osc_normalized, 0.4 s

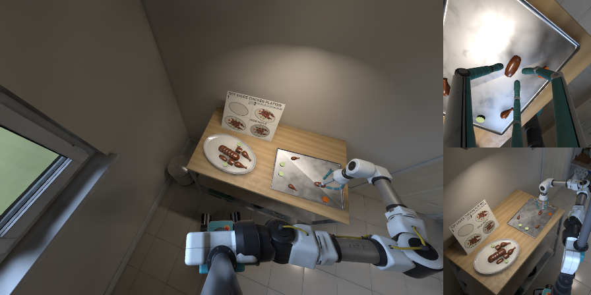R 301 -682 60, 0 0 -100, -95 31 0, 41, tips 0 -42 200, 17 9 199, -17 10 199. Base. Camera 58 -16 1039, 49 -1 -87, -4 -100 -1

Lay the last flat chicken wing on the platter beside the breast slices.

[0.000, -0.002, -0.195, 0.000, 0.000, 0.000, 0.52, 0.000, 0.000, 0.000, 0.000, 0.000, 0.000, 0.000, 0.000, 0.000, 0.000, 0.000, 0.000]
